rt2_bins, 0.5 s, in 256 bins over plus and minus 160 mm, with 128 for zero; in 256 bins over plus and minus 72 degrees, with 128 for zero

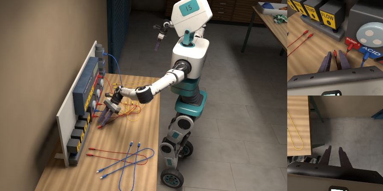R 415 -439 191, 25 3 -97, 10 -100 0, 32. L 482 507 42, 33 55 -76, 86 -51 0, 32. Base. Camera -196 1679 1274, 25 -76 -59, -93 -35 6

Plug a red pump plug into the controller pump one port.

0 128 128 128 128 128 128 191 130 130 112 128 128 125 211 128 128 128
